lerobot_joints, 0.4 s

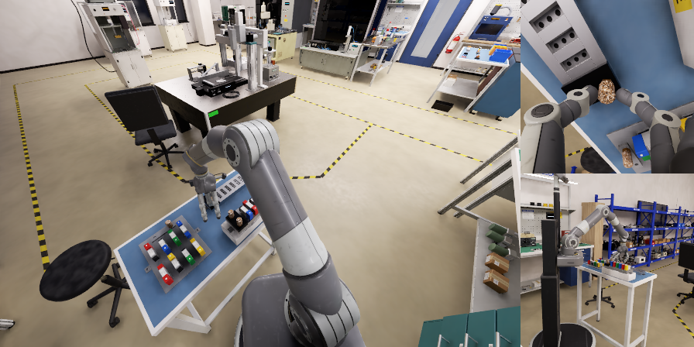R joints -23 43 13 88 -27 58 -163, 583 322 80, 0 0 -100, -99 -12 0, 24, tips 0 -25 176, 30 125 157, 0 22 178, -30 124 157. Torso joints 795. Base. Camera 20 145 810, 69 -10 -72, -14 -99 0
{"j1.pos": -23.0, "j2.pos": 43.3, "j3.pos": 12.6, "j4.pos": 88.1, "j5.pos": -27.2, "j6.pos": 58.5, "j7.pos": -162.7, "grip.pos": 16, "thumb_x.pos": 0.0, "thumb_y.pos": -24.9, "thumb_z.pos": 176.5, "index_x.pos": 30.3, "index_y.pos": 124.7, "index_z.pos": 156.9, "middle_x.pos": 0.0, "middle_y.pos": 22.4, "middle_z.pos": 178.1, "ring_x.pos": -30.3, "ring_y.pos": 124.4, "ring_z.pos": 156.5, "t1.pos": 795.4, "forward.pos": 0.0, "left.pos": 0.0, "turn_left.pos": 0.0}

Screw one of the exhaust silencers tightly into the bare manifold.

{"j1.pos": -24.5, "j2.pos": 42.9, "j3.pos": 10.3, "j4.pos": 88.3, "j5.pos": -25.0, "j6.pos": 58.1, "j7.pos": -152.5, "grip.pos": 3, "thumb_x.pos": 0.0, "thumb_y.pos": -13.2, "thumb_z.pos": 172.8, "index_x.pos": 30.3, "index_y.pos": 119.7, "index_z.pos": 160.9, "middle_x.pos": 0.0, "middle_y.pos": 7.1, "middle_z.pos": 173.4, "ring_x.pos": -30.3, "ring_y.pos": 122.4, "ring_z.pos": 159.5, "t1.pos": 795.4, "forward.pos": 0.0, "left.pos": 0.0, "turn_left.pos": 0.0}
